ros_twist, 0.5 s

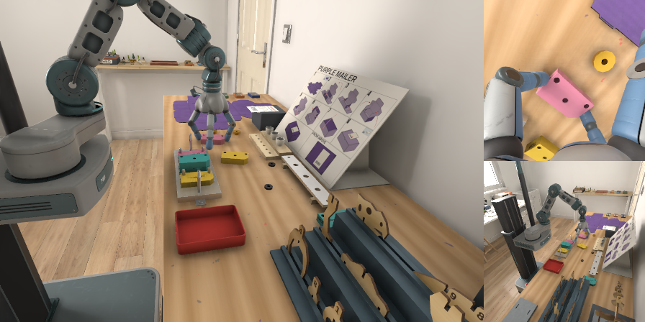R 477 240 824, 0 0 -100, 98 -20 0, 76, tips 0 -44 157, 126 0 136, 0 51 158, -126 0 136. Base. Camera 357 -639 1186, 23 86 -46, 97 -23 5

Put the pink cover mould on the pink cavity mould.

twist: {linear: {x: -0.040, y: -0.073, z: 0.132}, angular: {x: 0.00, y: -0.01, z: 0.12}}
gripper: {position: 0.062}
thumb: {thumb_x: 0.000, thumb_y: 0.000, thumb_z: 0.000}
index: {index_x: 0.000, index_y: 0.000, index_z: 0.000}
middle: {middle_x: 0.000, middle_y: 0.000, middle_z: 0.000}
ring: {ring_x: 0.000, ring_y: 0.000, ring_z: 0.000}
cmd_vel: {linear: {x: 0.000, y: 0.000}, angular: {z: 0.000}}
